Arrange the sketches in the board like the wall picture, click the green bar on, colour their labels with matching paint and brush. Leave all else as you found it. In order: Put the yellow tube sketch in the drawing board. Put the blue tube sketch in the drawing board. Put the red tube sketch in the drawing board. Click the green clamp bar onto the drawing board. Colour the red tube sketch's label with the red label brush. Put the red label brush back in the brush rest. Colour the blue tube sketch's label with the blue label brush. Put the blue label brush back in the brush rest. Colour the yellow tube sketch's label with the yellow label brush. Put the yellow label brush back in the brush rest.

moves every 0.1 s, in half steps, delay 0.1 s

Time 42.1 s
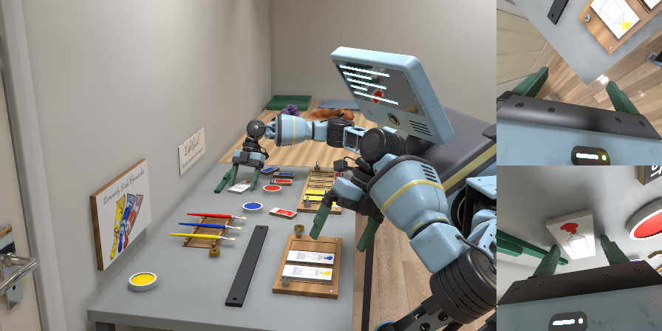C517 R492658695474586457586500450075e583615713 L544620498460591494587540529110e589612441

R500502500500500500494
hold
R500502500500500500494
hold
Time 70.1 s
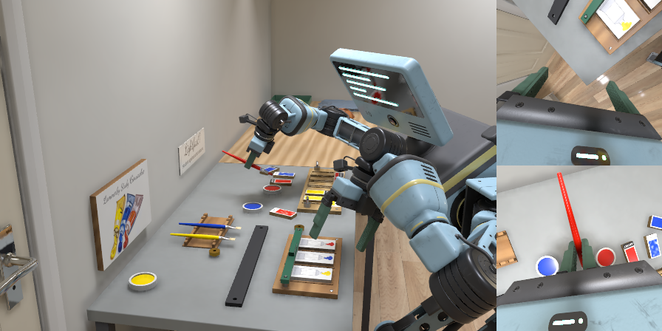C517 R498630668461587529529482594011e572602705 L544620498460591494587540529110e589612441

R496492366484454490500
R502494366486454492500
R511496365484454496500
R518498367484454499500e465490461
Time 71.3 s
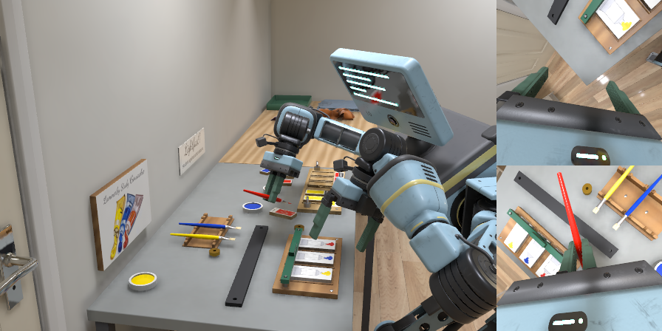C517 R514629582465586462433505574011e547597678 L544620498460591494587540529110e589612441

R560506386485462519500e471506438
R558510394485466519500e474508441
R540524427487476513500e480514461 Le497506500
R521536464493488507500e490522479
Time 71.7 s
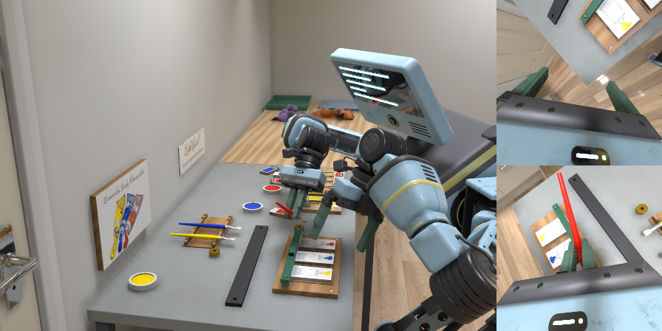C517 R527631557468576444414501552011e540599665 L544620498460591494587540529110e589612441

R505534489
R501520499
R499510501
R499504501
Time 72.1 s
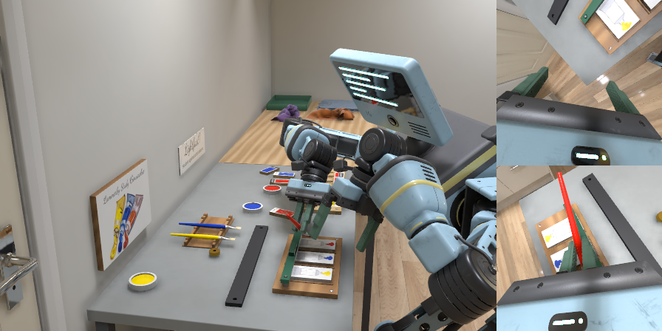C517 R530637552468573440412500547011e538603662 L544620498460591494587540529110e588613441

hold
hold
hold
R500508497
R501514496500498500500
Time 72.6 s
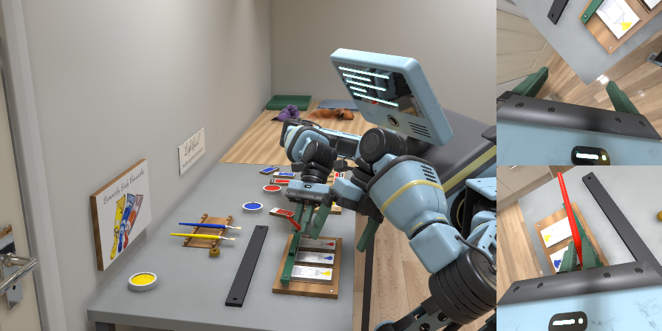C517 R530638552468573440412500547011e538603662 L544620498460591494587540529110e588613441

R503520494
R503522494
R501516496
R501508501501500499500
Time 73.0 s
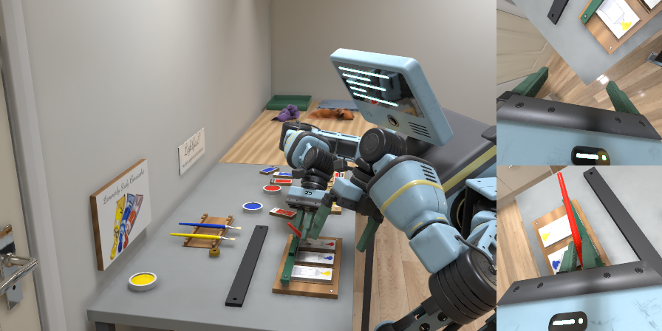C517 R530642551469573440411500546011e537605661 L544620498460591494587540529110e588613441

R503508511
R507506521
R507504527
R506502523
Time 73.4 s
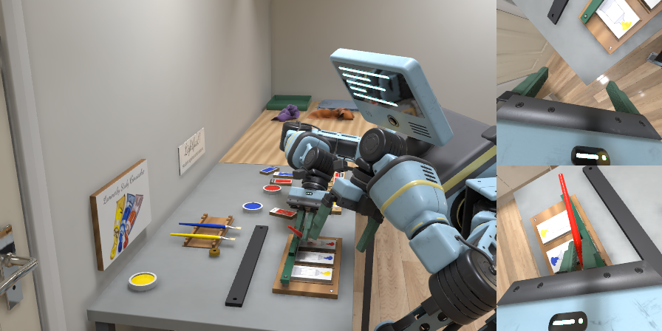C517 R531643554469574440411500546011e538606662 L544620498460591494587540529110e588613441

R503502503
R500502483
R497502472
R497502475
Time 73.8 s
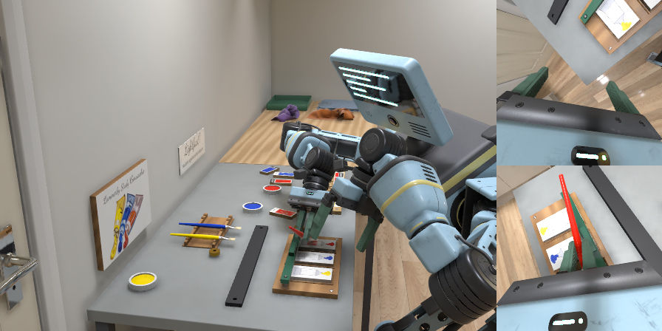C517 R532643553469574440411500546011e538606663 L544620498460591494587540529110e588613441

R500500494499500501500
R504500515
R507500524
R507502521
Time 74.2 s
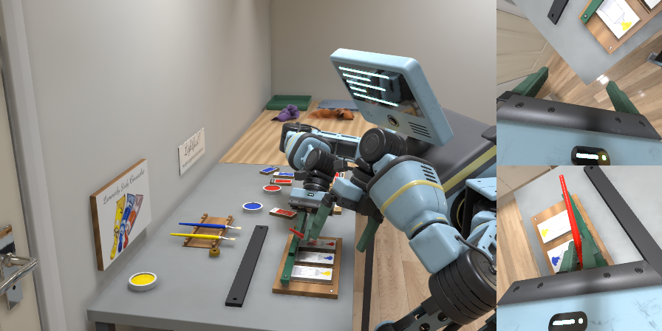C517 R532643553469574440411500546011e538607662 L544620498460591494587540529110e588613441

R503502503
R500502483
R497502472
R495502476
